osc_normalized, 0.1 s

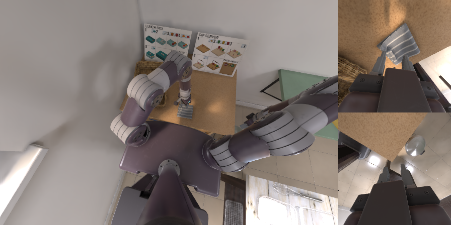R 309 -427 963, 1 -1 -100, 71 -71 1, 34. L 397 -9 885, -4 -10 -99, -67 -73 11, 46. Base. Camera -3 12 1693, 35 9 -93, 25 -97 0

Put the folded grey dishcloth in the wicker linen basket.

[0.000, 0.000, 0.000, 0.000, 0.000, 0.000, 0.27, 0.025, -0.024, -0.003, 0.015, -0.007, -0.213, 0.02, 0.000, 0.000, 0.000]
